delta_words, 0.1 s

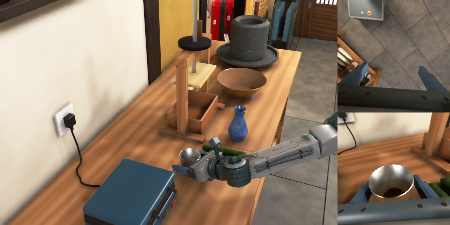R 37 757 878, -68 34 65, 69 0 73, 84. L 606 404 155, 0 100 0, 35 0 -94, 110. Camera 789, -1 54 84, 100 2 0

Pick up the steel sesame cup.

R right 0 tipaway 0 close 40 L right 0 tipaway 0
